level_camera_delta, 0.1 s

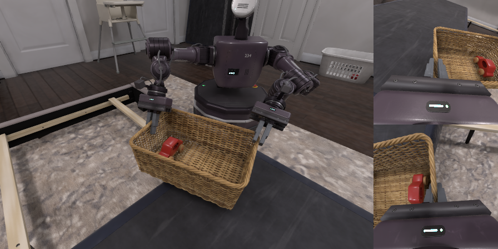R -124 396 518, -16 84 -52, -89 10 44, 8. L 224 367 436, -50 43 -75, -86 -12 50, 10. Camera 829, 0 58 81, 100 -1 0

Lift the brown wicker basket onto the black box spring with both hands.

R541499471499500498492 L540501474500502500490
